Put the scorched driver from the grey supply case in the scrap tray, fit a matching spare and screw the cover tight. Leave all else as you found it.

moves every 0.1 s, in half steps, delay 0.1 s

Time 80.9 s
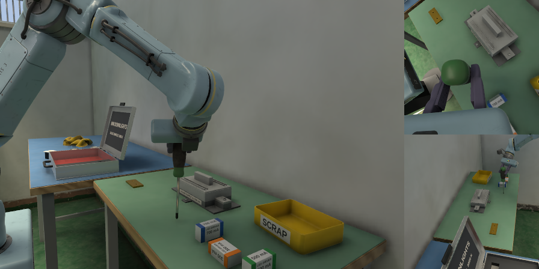C507 R492525399490560580599500513032e429454385

R500516500
hold
hold
hold
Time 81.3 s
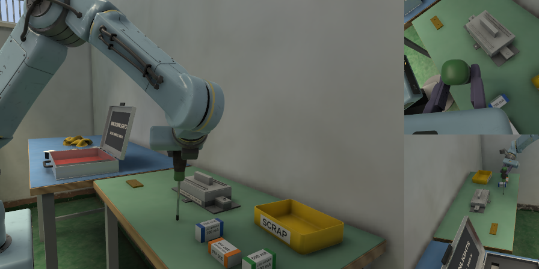C507 R492526397491555583599500511032e433456381

hold
hold
R500508500496500499504
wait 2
R498510500486500498500
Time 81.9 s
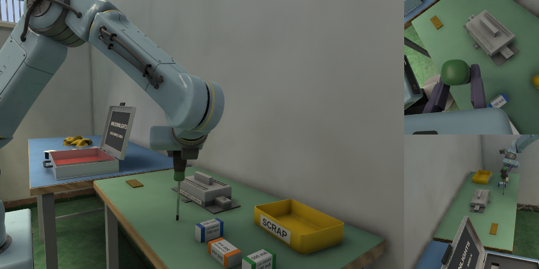C507 R492526397491555583599500511032e432456381

R500510500470500498500
R500512502462500496500
R500512498460500496500
R501512496458498494500
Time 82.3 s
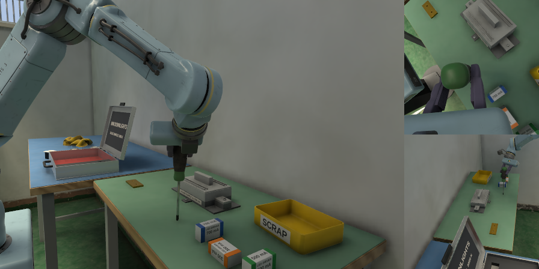C507 R492527397492570571599501511032e430454386

R503512496459498492500
R505512497457500490500
R505512497457500490500
R505510497459500492500
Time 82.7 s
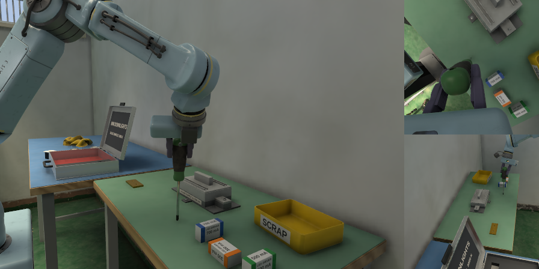C507 R492528397493587548599502511032e425451393

R505510497459500492490
R504508499469500491500
hold
hold
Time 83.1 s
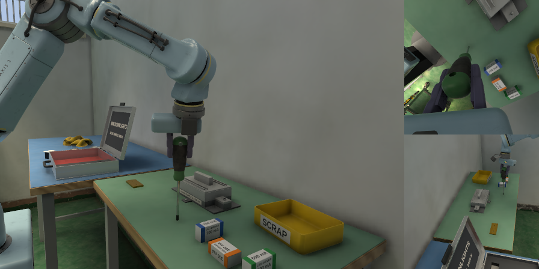C507 R492528397495596528599502511031e421450400

hold
hold
R505466497
R506426499
R514418512496508497500
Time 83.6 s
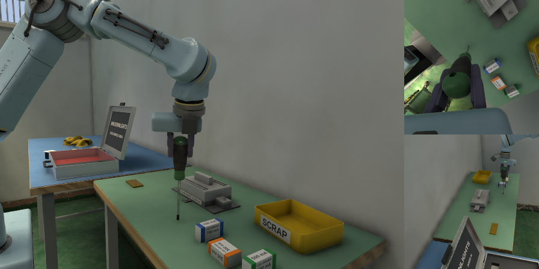C507 R493526396496596527599501511031e420449400

R536440528496518499500
R566470546496530499500
R586490559496540499500
R592502564496542499500
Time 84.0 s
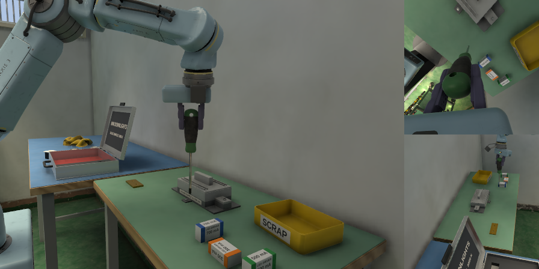C507 R500512402500597524600500498031e421450403

R582506561496540499500
R556520543498530500500
R531532521498520500500
R511522506498512498500
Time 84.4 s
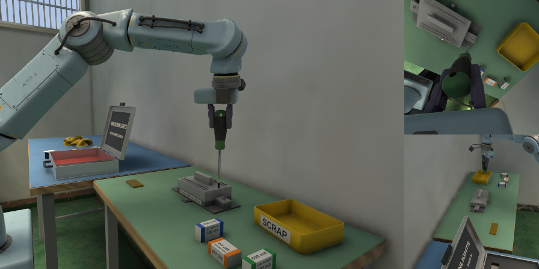C507 R517514414506598520595501470031e433461411

hold
R500500498500500500500
hold
hold
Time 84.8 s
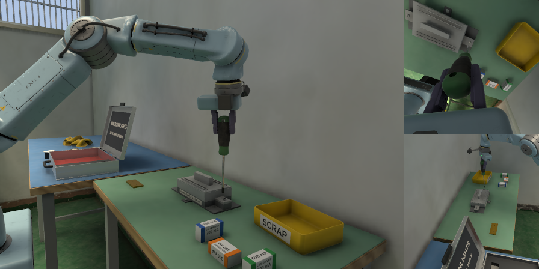C507 R519517415508598519594499465031e434462413

R505508509
R510516514498500502500
R509516509
R504512503
